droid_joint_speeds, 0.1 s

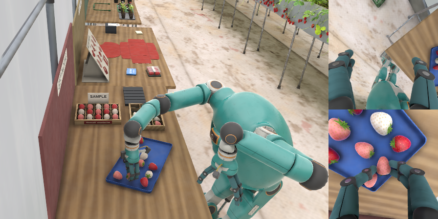R joints 115 16 -64 46 82 -97 -42, 595 64 44, 0 0 -100, -12 99 0, 26, tips 0 -23 146, 12 20 147, -12 22 147. L joints 140 111 -87 111 -66 110 -21, 377 412 225, 0 0 -100, 59 -81 0, 126, tips 0 75 145, 12 -74 147, -12 -74 147. Torso joints 394. Camera 905 1157 1027, -32 -81 -50, -94 32 8

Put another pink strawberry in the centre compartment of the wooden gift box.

[0.02, 0.39, 0.00, 0.57, 0.18, -0.15, 0.30, 0.91, 0.000, 0.000, 0.000, 0.000, 0.000, 0.000, 0.000, 0.000, 0.000, -0.01, -0.01, -0.01, 0.01, 0.00, -0.02, 0.01, 0.00, 0.000, 0.000, 0.000, 0.000, 0.000, 0.000, 0.000, 0.000, 0.000, 0.005]
